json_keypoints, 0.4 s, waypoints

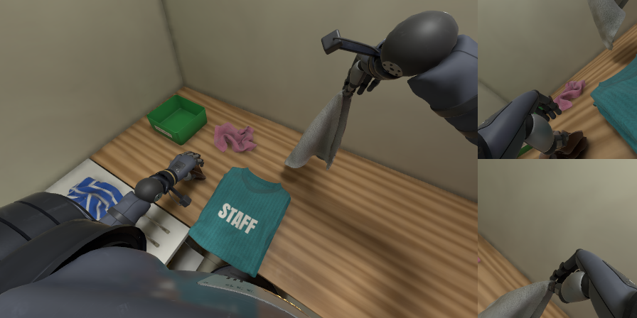R 597 -88 473, 26 0 -97, 97 -1 26, 0, tips 17 38 125, 21 53 126, 5 51 126, -12 46 122, -28 49 109. L 425 311 133, 42 0 -91, -90 16 -41, 35, tips 15 -22 124, 21 -72 126, 4 -72 125, -12 -72 122, -27 -75 109. Base. Head 20 54. Camera 118 25 749, 55 20 -81, 34 -94 0
{"right": {"points": [566.4, -88.1, 588.9, 587.4, -88.1, 470.3, 606.8, -88.4, 475.4], "thumb": [16.6, 38.2, 124.7], "index": [21.2, 53.4, 126.5], "middle": [4.7, 50.5, 125.9], "ring": [-12.3, 46.5, 122.0], "little": [-27.6, 48.6, 109.2]}, "left": {"points": [374.6, 311.2, 242.0, 400.4, 315.6, 121.7, 449.7, 306.9, 144.5], "thumb": [14.9, -21.8, 124.2], "index": [20.9, -72.2, 125.6], "middle": [3.8, -71.6, 125.0], "ring": [-12.4, -72.2, 121.7], "little": [-27.5, -74.8, 108.8]}, "base": [0.0, 0.0, 0.000], "head": [0.352, 0.951]}

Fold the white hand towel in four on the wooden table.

{"right": {"points": [566.4, -88.3, 588.9, 587.4, -88.4, 470.3, 606.7, -88.7, 475.4], "thumb": [21.0, 79.0, 101.5], "index": [18.9, 27.9, 114.0], "middle": [4.9, 38.9, 119.5], "little": [-28.0, 49.1, 109.1]}, "left": {"points": [374.4, 311.4, 241.9, 400.1, 315.8, 121.5, 449.5, 307.1, 144.4], "thumb": [14.7, -21.9, 124.2], "index": [21.3, -72.5, 124.8], "middle": [3.9, -71.5, 125.0], "ring": [-12.4, -71.9, 121.7], "little": [-27.4, -74.8, 108.7]}, "base": [0.0, 0.0, -0.021], "head": [0.353, 0.951]}
